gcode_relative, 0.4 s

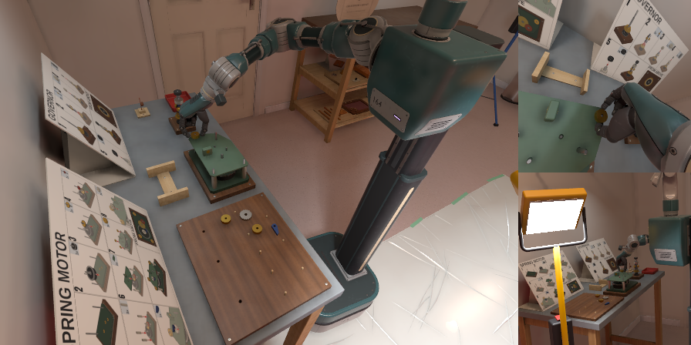R 542 -302 97, -1 1 -100, 98 -21 -1, 18, tips 14 24 124, 17 69 125, 7 45 69, -10 42 62, -21 40 56. Base. Camera 658 471 671, -30 -65 -70, -93 36 7

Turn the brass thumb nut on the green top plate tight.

G91 G1 X0.0 Y0.0 Z0.0 A0.0 B0.0 C0.0 S2.5
M100 (thumb) -5.6 11.9 -0.3
M100 (index) 6.5 -11.3 -1.3
